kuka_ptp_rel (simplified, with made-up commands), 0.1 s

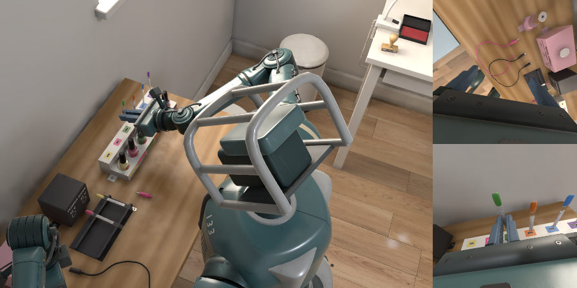R joints 59 75 -87 121 -10 -49 97, 529 -331 117, 94 -5 -34, -5 -100 0, 9. L joints 111 56 -93 116 -73 98 -74, 389 227 244, -1 -1 -100, 71 -70 0, 110. Torso joints 365. Base. Camera -20 518 1234, 19 -60 -78, -94 -35 5

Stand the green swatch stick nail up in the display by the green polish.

R: PTP_REL {A1 -0.56, A2 0.29, A3 0.02, A4 -0.32, A5 -1.09, A6 1.11, A7 1.13}
R: GRIP(6.3)
